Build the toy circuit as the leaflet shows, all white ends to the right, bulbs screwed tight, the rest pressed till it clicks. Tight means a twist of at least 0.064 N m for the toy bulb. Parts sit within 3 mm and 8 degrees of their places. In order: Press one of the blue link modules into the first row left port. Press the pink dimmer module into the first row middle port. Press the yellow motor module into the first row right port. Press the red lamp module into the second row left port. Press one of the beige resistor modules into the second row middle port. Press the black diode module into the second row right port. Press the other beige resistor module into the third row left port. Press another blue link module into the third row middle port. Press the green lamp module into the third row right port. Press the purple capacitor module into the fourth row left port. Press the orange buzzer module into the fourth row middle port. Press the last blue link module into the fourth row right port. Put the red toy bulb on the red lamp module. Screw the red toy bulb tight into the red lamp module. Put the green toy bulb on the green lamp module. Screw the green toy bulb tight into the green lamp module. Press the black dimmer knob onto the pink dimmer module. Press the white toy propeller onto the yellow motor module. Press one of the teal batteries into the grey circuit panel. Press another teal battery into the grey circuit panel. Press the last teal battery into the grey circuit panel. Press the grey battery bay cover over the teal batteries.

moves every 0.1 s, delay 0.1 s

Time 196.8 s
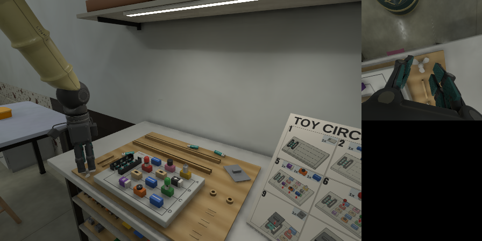C521 R423590386500600499456501590050e399430326

hold
R501504499500500500472
R502508498
R501510499
R500509500
R499507500
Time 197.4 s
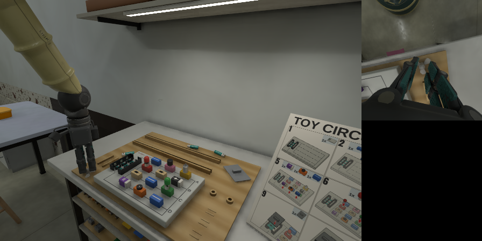C521 R423593385500600499456501590021e400432327

R499505500
hold
hold
R500499499500500500479
hold
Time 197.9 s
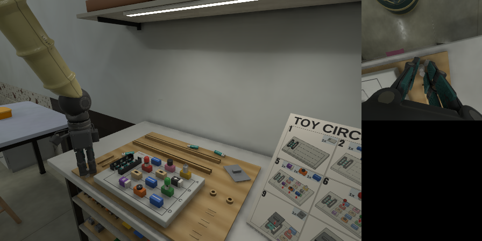C521 R423595385500600499456501590022e401433329

R500500500
hold
hold
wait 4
R500499500
R500495500
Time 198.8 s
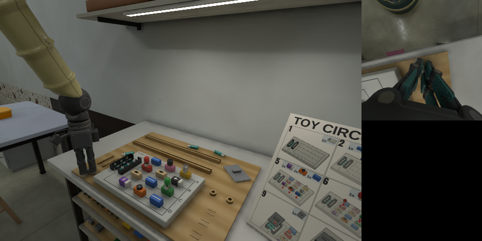C521 R423595385500600499456501590008e401433328

R503486499
R509477498500499500500
R521471496500496500500
R534470494499493500500
R542475493500492500500
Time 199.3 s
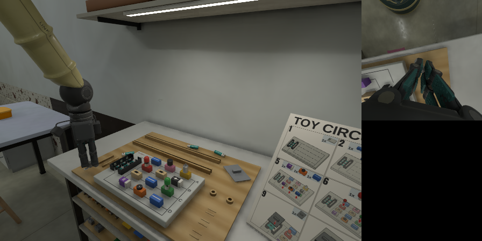C521 R428586384500600499454501589008e403427323

R545480493500491500500
R547484492500490500500
R548488491499490500500
R549491491500491499500
R550492492500491499500
